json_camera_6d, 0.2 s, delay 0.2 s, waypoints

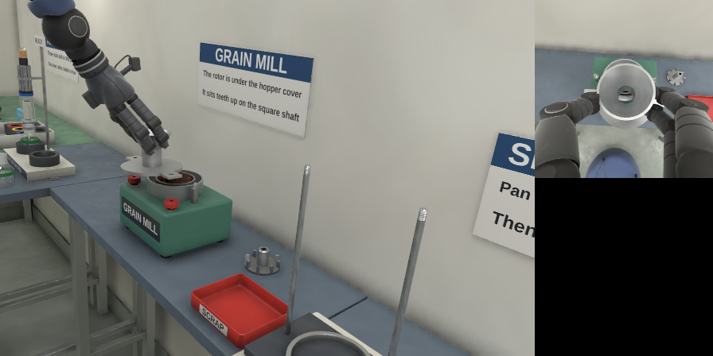R -262 -83 940, 35 69 64, 67 29 -68, 53, tips 0 -38 176, 15 43 179, -15 31 177. Base. Camera 482, 9 -95 -31
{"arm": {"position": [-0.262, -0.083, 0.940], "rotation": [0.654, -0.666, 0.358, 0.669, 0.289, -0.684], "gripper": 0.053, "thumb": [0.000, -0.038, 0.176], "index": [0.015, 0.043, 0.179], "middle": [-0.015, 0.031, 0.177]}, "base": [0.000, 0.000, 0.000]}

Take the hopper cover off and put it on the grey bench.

{"arm": {"position": [-0.269, -0.092, 0.954], "rotation": [0.654, -0.666, 0.358, 0.669, 0.290, -0.684], "gripper": 0.041, "thumb": [0.000, -0.037, 0.176], "index": [0.015, 0.035, 0.178], "middle": [-0.015, 0.035, 0.177]}, "base": [0.000, 0.000, 0.000]}
